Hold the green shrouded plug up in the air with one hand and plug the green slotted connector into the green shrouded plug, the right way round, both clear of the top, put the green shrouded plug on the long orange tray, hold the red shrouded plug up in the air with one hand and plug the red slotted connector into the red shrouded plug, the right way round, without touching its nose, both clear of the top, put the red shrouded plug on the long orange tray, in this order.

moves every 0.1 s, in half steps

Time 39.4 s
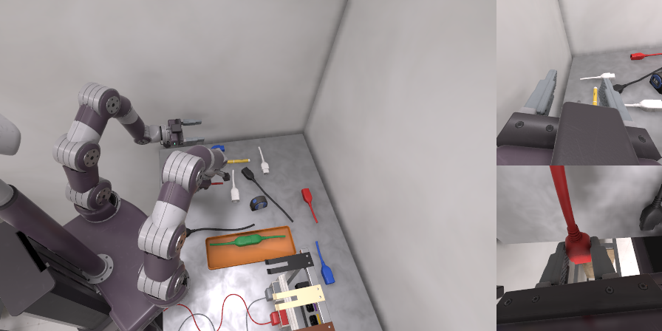C555 R460743397455589506519516403034e471643347 L468715448594513532526533409066e403644407

R536460509511508496500 L494512521494466481500
R534458511512508497500 L493512520494466481500
R537458510512506497500 L491514518493466482500
R537460510511506496500 L491514518493464482500
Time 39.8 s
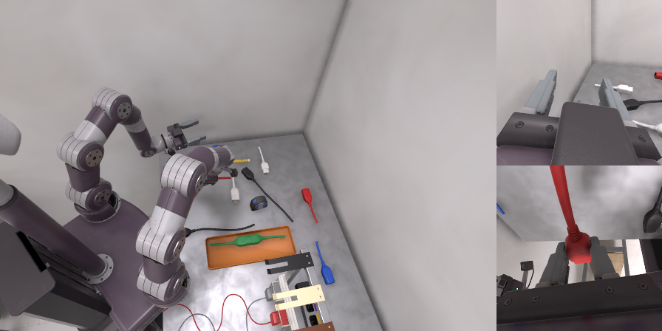C555 R468735399458589516514524404034e472639341 L466719453585502553551524417066e409651409

R536460512511508496500 L490514517492464484500
R534460511511508496500e501494488 L489516514491464486500e555522504
R536458509512508494500e499492474 L488516513490464487500e554518498
R536458509512506494500e499490474 L486516515488464489500e549516484
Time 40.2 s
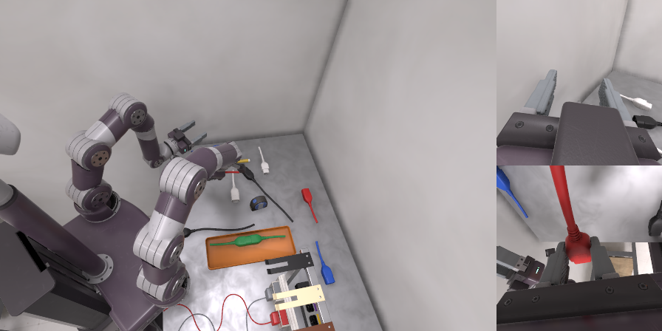C555 R476726402462589526510531406034e473636336 L463722458568499573573512433066e420655409

R536458509512506494500e501490478 L486516512488464489500e542512477
R536458509512508494500e502488481 L484516511486464489500e540508473
R537458510511508496500e502490484 L483518510484464491500e537504470
R534458511511506496500e501492486 L483518510483464492500e533500472
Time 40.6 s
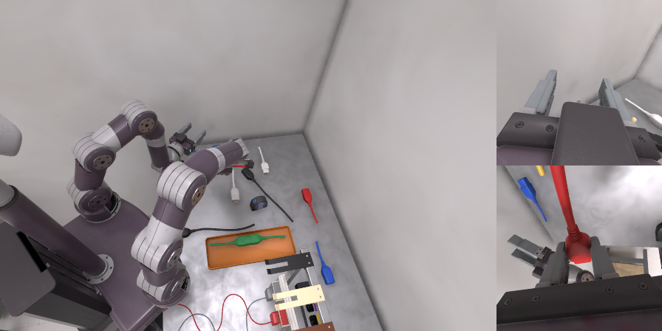C555 R484717404467588535506539408034e473634331 L460726461547503588588500453066e428657404

R537460510512506494500e501492486 L482520507483464492500
R537460510512508494500e501492486 L481520506482466494500
R537458510512508494500e501492486 L479520504479466494500
R534458511510508493500e500494487 L479520502479466494500
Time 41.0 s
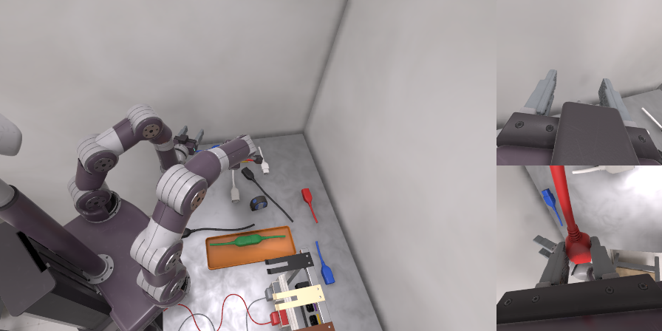C555 R492709407473586544503546412034e473632328 L456731463523514596597492478066e433656399

R536458509510508493500e501494488 L480520500479466494500
R536458509510508493500e500494490 L479520502476468495500
R536458509510508493500e502496491 L477522500475468494500
R536458512510508493500e505494494 L477522498476470495500e499492494
